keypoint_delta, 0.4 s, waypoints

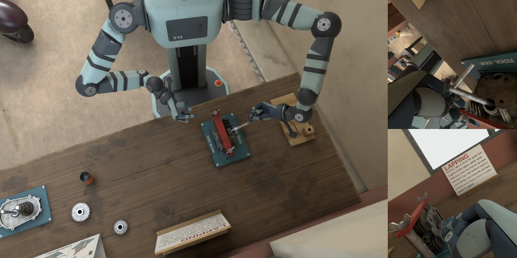R -28 1234 456, 97 17 -16, -16 1 -99, 0, tips 17 37 67, 15 40 104, 5 37 62, -8 34 55. L 188 1195 424, -91 28 -30, 10 -56 -82, 0, tips 13 -52 97, 18 -36 103, 4 -25 95, -9 -37 47. Base. Camera 1335, -2 95 31, 100 2 0

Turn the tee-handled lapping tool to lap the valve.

R501500501499499500499499500t500500500i500499500m500500500r500500500 L507516514493494513508510483t507480485i496515491m500501499r500500500 B500500500
